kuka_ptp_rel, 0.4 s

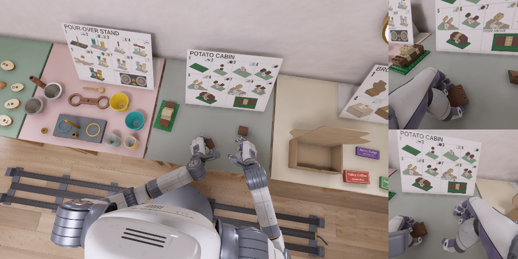R joints -20 32 -2 138 21 -66 54, 402 -217 935, 15 44 -89, 95 -32 0, 40, tips 15 9 124, 15 84 125, 6 44 74, -10 40 66, -21 39 59. L joints 5 -1 -58 96 -35 -74 104, 429 -103 816, 28 -43 -86, -84 -54 0, 29, tips 14 -15 124, 15 -75 126, 6 -43 74, -10 -40 66, -22 -39 59. Torso joints 783. Base. Camera 198 -68 1904, 26 4 -96, 15 -99 0

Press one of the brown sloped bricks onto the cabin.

R: PTP_REL {A1 0.01, A2 -0.02, A3 -0.03, A4 0.03, A5 -0.05, A6 -0.04, A7 0.01}
R: GRIP(40.4)
L: PTP_REL {A1 -0.59, A2 -0.20, A3 1.80, A4 3.91, A5 -0.74, A6 -4.16, A7 -1.09}
L: GRIP(12.8)
L: SET_thumb({thumb_x 1.3, thumb_y -12.9, thumb_z -1.8})
L: SET_index({index_x 1.9, index_y 11.4, index_z -2.7})
L: SET_middle({middle_x 0.0, middle_y 0.0, middle_z -3.1})
L: SET_ring({ring_x 0.0, ring_y -0.1, ring_z -3.0})
L: SET_little({little_x 0.7, little_y 0.0, little_z -2.4})
